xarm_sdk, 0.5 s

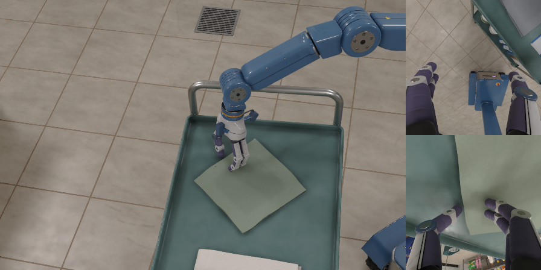R 722 -406 829, 21 11 -97, -11 99 9, 41, tips 0 -30 146, 12 29 147, -12 28 147. L 658 225 826, 0 0 -100, 0 -100 0, 126, tips 0 75 145, 12 -74 147, -12 -74 147. Camera 1274 558 2261, -29 -57 -77, -85 52 -7
right.set_servo_cartesian([722.0, -406.3, 828.5, 174.9, 12.7, -174.9])
right.set_gripper_position(275)
right.move_thumb(0.0, -29.5, 145.8)
right.move_index(11.5, 28.5, 146.6)
right.move_middle(-11.5, 28.2, 146.8)
left.set_servo_cartesian([658.5, 225.0, 825.8, 180.0, 0.2, 0.0])
left.set_gripper_position(850)
left.move_thumb(0.0, 75.2, 145.4)
left.move_index(11.5, -74.1, 146.5)
left.move_middle(-11.5, -74.1, 146.5)

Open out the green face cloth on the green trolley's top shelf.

right.set_servo_cartesian([721.5, -400.6, 827.5, 173.5, 12.9, -175.3])
right.set_gripper_position(157)
right.move_thumb(0.0, -18.1, 142.6)
right.move_index(11.5, 20.3, 144.9)
right.move_middle(-11.5, 19.3, 145.1)
left.set_servo_cartesian([658.6, 225.0, 825.7, 180.0, 0.1, 0.0])
